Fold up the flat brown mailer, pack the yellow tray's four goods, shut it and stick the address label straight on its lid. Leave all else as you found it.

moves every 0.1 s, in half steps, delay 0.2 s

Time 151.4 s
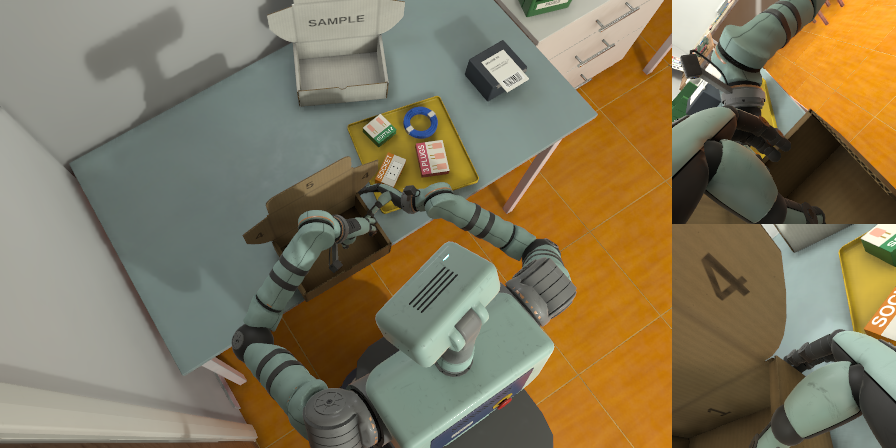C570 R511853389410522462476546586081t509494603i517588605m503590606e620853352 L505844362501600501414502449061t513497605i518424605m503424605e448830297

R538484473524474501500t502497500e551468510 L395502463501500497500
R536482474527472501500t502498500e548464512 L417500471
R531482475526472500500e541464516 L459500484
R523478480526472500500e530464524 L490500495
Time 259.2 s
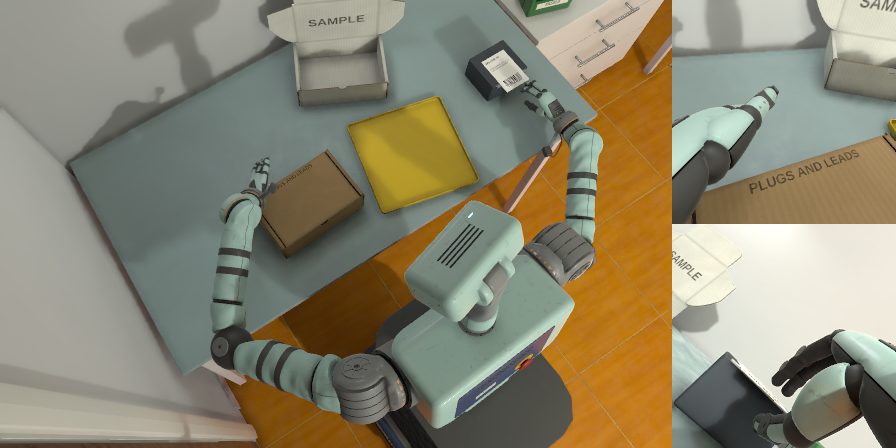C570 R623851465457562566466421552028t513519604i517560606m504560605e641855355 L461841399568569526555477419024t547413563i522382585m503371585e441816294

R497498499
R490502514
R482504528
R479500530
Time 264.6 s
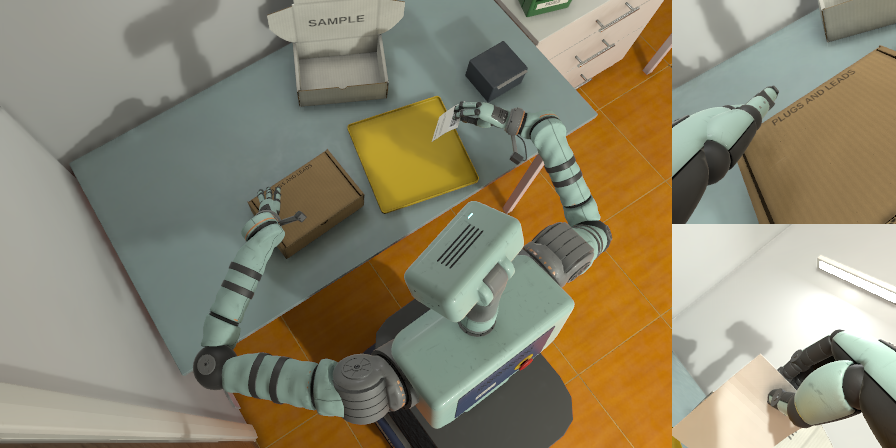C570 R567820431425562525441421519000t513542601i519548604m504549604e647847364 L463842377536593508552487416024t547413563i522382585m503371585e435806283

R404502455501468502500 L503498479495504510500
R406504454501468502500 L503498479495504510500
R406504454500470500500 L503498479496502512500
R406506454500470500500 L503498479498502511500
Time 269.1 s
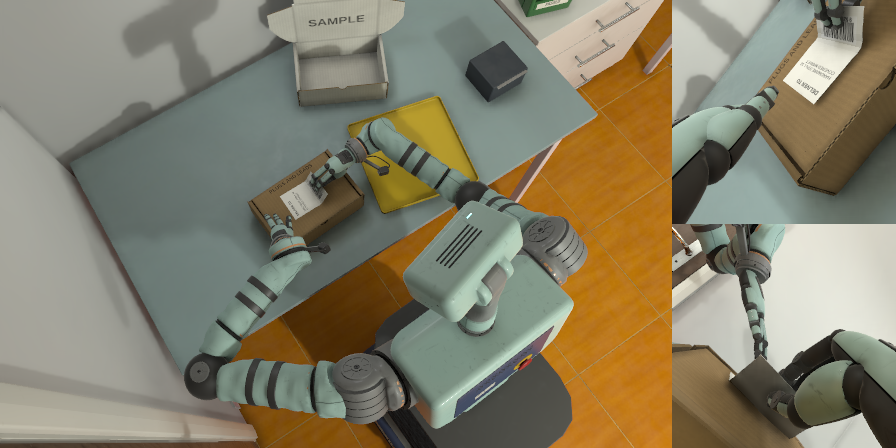C570 R484846399436561454450421464000t513540602i517547604m502547603e579841386 L465844359503600494547493412024t547413563i522382585m503371585e433800278

R501496502500496500500 L528502518
R501496502500494500500 L551506534
R499498503500494500500 L560508542
R499498503500494500500 L559510540
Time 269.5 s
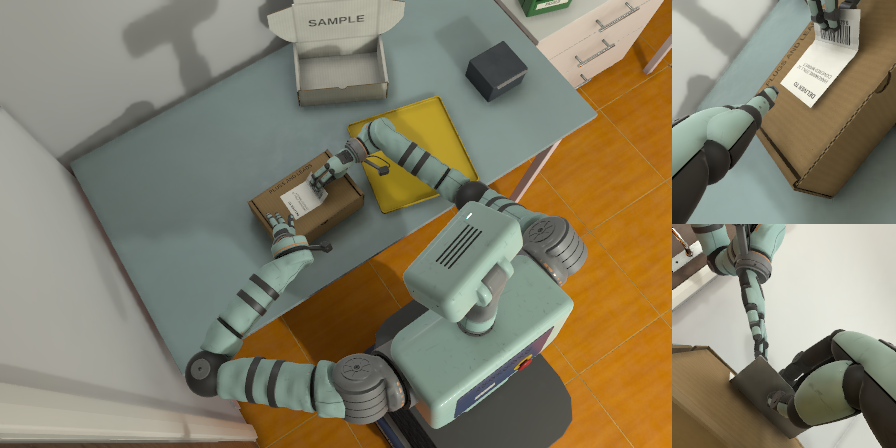C570 R484846399437561453451421464000t513540602i517547604m502547603e579841387 L467845361504600494547493412024t547413563i522382585m503371585e434801281

L537522524
L514534503
L507538486
Rt502513494i500484492m502494497 L510534479
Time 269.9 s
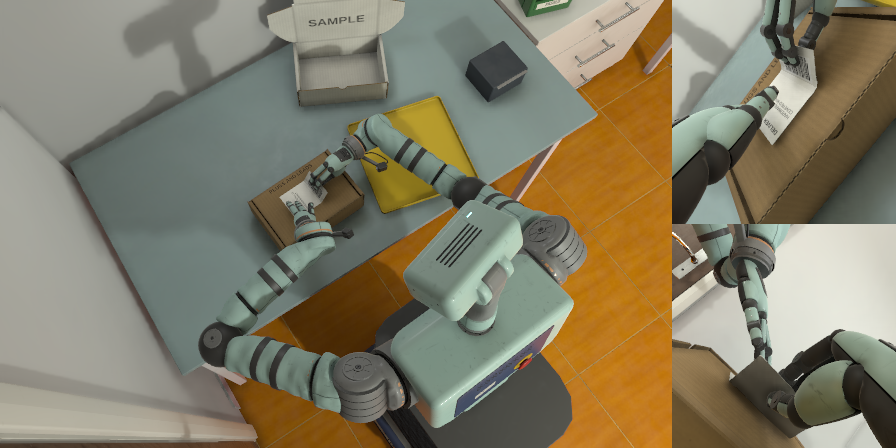C570 R483847400439561450452421462000t513540602i517547604m502547603e577838388 L478849369503600494547493412024t547413563i522382585m503371585e438806294

Rt501505498i500495498m501498499 L509524485m500503504
Rt500499500i500501500m499500500
Ri501501500m499501500 Li500504504m500507510
Rt500498500i500502500m499502500 Lm501508511
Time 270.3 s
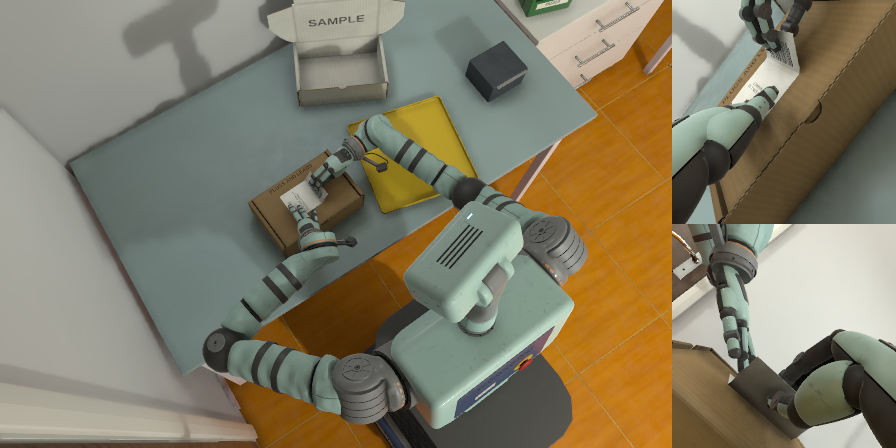C570 R484847399439562451452421461000t512539602i516547604m503547604e577838388 L479854367502600496547496412029t547413563i522377579m503365577e439811292

Rt500498500i500502500m500502500 Li501504504
Rt500496500i500504500m500503500 Li501505504
R502496499t500496500i500502500m500501500
Rt500496500i500499500 Li501505503m501509511
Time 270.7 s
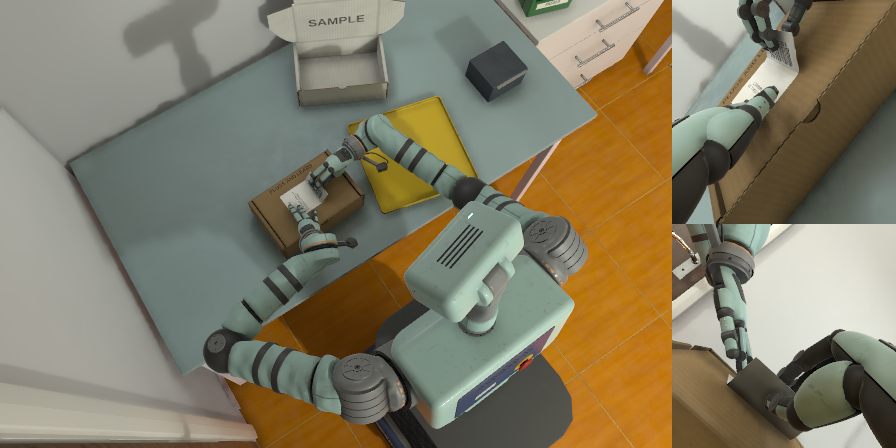C570 R484846400439561451452421462000t513538602i517550604m502549604e577838388 L479855367502600497547497412029t547413563i522377579m503365578e439811292

Ri500497499 Li501503502m500510512
Ri500497500 Li501504504m500512514
Ri500499500 Li500504505m500514516
R502498499 Lm500516518
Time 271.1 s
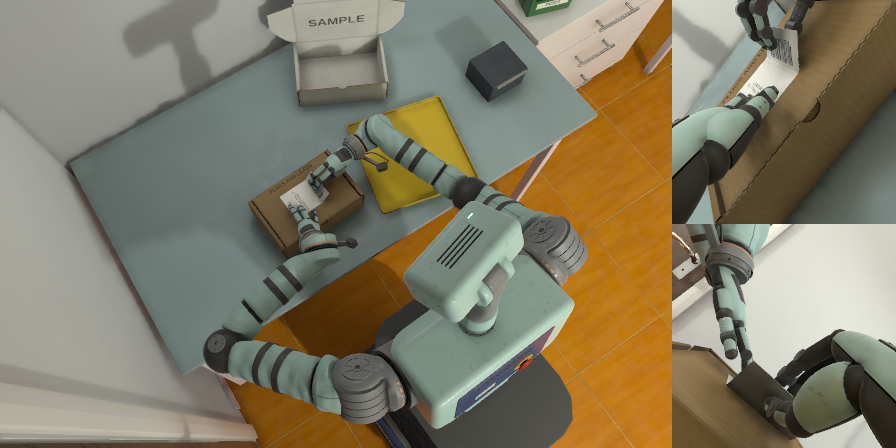C570 R484846400439562451452421462004t513534602i517550604m502551604e577838388 L479855367502600497547497412029t547413563i523378577m504365577e439811292

R511498502500502500500 Li500505506m500517518
R520496506500504500500 Lm501517519
R525494510501506502500t500502500 Li500505506m500518519
R530492514500506500500 Lm498519519
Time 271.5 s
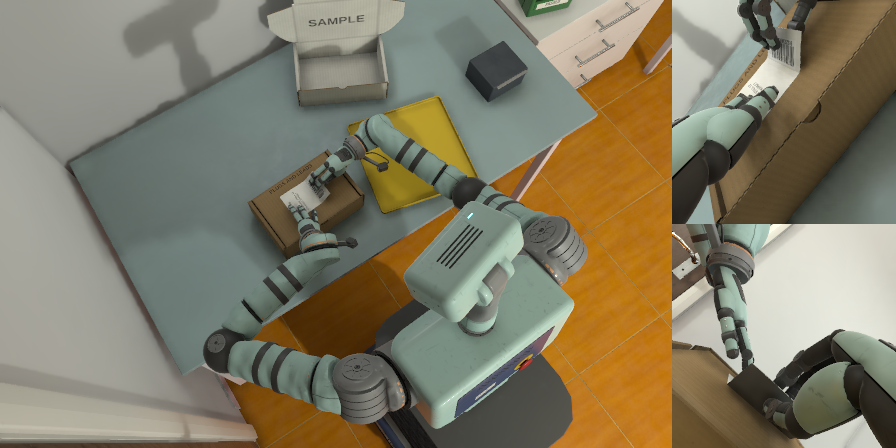C570 R484847400438562451452421462005t512532603i517549604m502551604e578839388 L479855367501600498547497412028t547413563i523379579m504366579e439811292

R540486517500508500500t500505499 Li497504505m497518518
R549480521500512500500 L498506497i497504505m496519518
R557474525500514500500t500507498 L492476503m491518518
R564468525500514500500t500507497 L493448514i496504505m488519518
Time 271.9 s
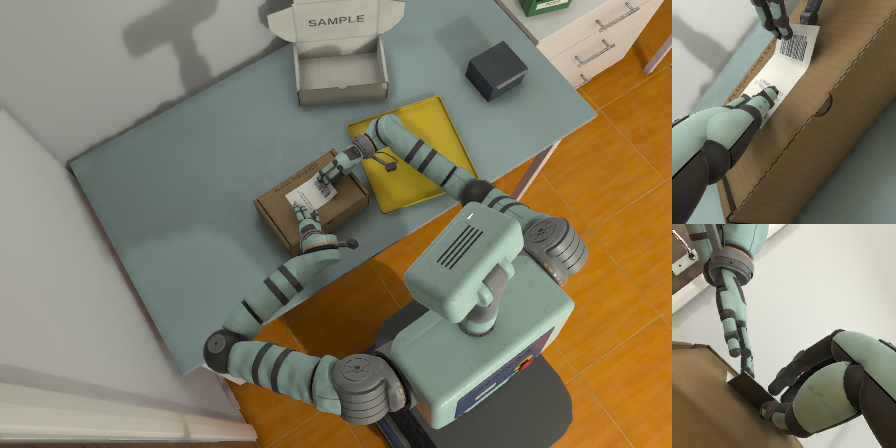C570 R490846402436562454450421464007t512530604i517549604m502551604e584842387 L480854367501600498545498411026t547413563i526380581m513368581e439811292

R570458519498520501500t500495499i500508501m500507501 L521456532i498499499m489514511
R577448512499528503500t500483500i501515501m501514501 L549484540i500496496m493506504
R581444507501532502500t500472500i501519501m501518501 L541514526m495499499
R576446503500532500500t500468498i501520500m501519500 L518532505m498492494
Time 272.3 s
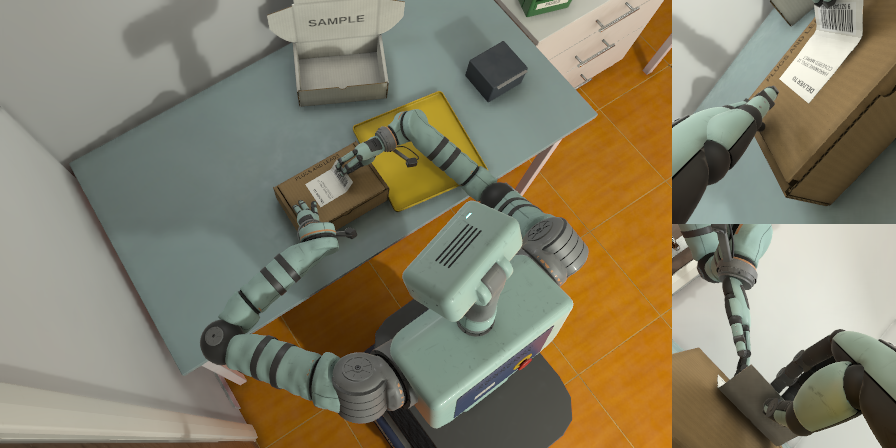C570 R502840407431562463445422471006t512533603i517551604m501552604e598846387 L481847371503600495546494411015t547413563i522384586m504386599e439806298

R545464500498520501500t501468496i500518500m501518500 L508540487i500499499m501489492
R513486499t501476496 L508536478m503489491
Rt502486497 L505520485m503493493
Rt501495499 Lm502495495
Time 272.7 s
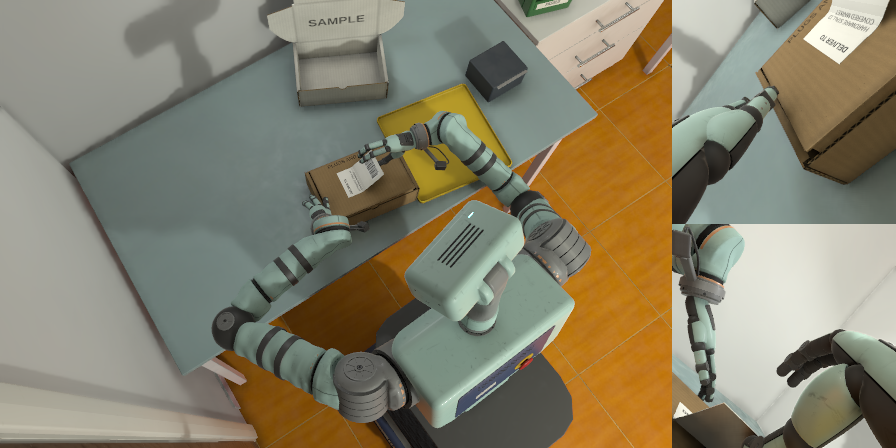C570 R517830409424562479441421483066t512497603i518575605m503575605e615849383 L486853374503600494547493412021t547413563i522380582m501380594e442810302

Rt500500501 Lm501497496
Rt499504501
Rt499506502
Rt499508501
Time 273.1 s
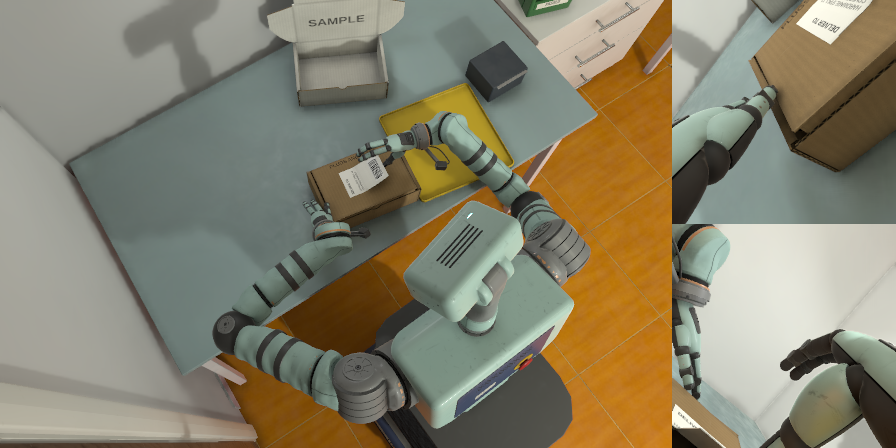C570 R517830409424561478441421483081t514484601i517580605m503581605e615849383 L487856372503600494547493412025t547412562i522380582m503371586e443812301

Rt498508501 Lm500501500
R499498498t498507501 L501500497
Lm500497496
Rt498503501
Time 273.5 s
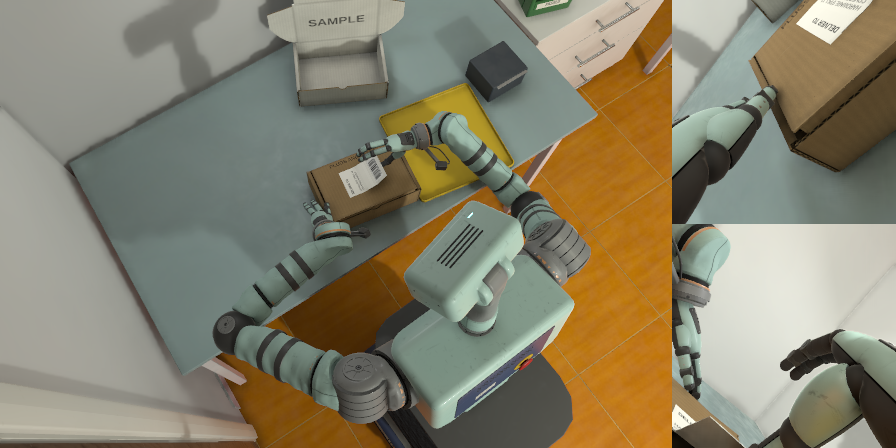C570 R517830409424561478441421483075t514493602i517580605m503581605e615849383 L487856372503600494547493412023t547412562i522380582m503374590e443812301

hold
Rt498502500
Rt497502500
Rt497502500 L499476498
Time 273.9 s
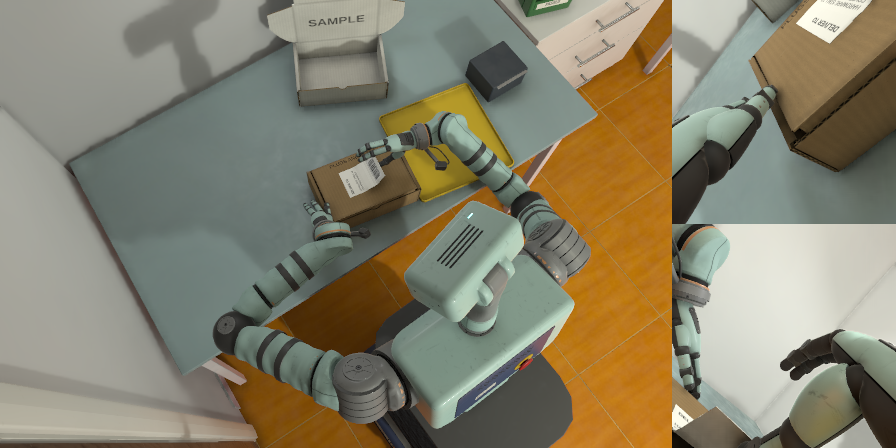C570 R517830409424561478441421483071t514497604i517580605m503581605e615849383 L487856372503600494547493412023t547412562i522380582m503374590e443812301

L498434497t500501502
Rt498501500 L510424501497508499500t500500501
L533450510492520498500
L548474519489528498500t500500499
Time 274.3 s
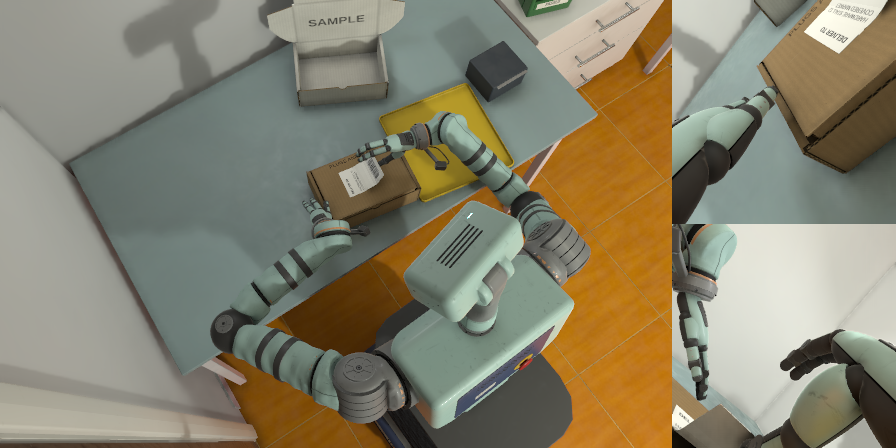C570 R516831409424561478441421483068t512500604i517580605m503581605e615849383 L487850372503600494547493412024t547413563i522380582m503374589e441808302

L556486524488530496500
Rt500500501 L558492524488532496500
L558492524490534495500
R498496497 L544504517492526495500
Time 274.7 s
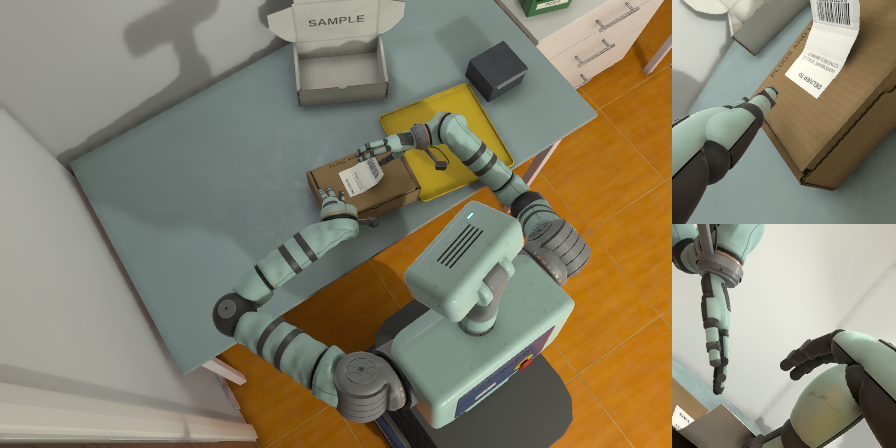C570 R516830409424561478441421483068t512500604i517580605m503581605e615849383 L496843375503599486529486405024t546413563i522380582m503374589e445804310

R494496494 L522526508
R491496494t500499500 L504538500500502500500m500501500
R491494494 L500534496m500497496
R494494494t500499500 L500532496
